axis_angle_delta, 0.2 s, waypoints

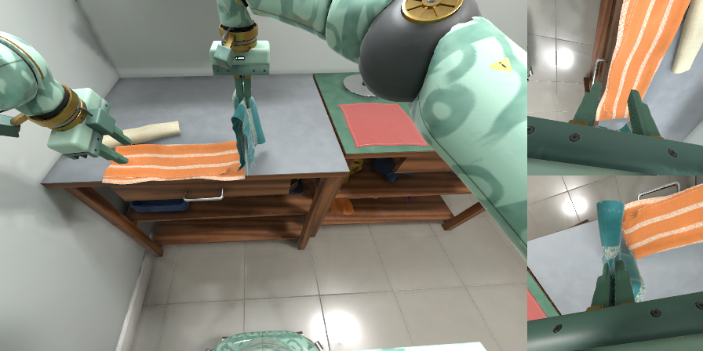R 618 17 995, -1 0 -100, 5 100 0, 3. L 515 283 956, 30 -10 -95, 95 2 30, 36. Base. Head -3 52. Camera 181 -4 1273, 61 -3 -79, -5 -100 0

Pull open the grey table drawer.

right position: 0.0 0.0 0.0; rotation: 0.79 -0.56 -0.26 0.1; gripper: 0.0
left position: 0.0 0.0 0.0; rotation: 0.30 -0.95 0.01 0.2
base: -0.1 0.0 0.0
head: 0.1 0.0
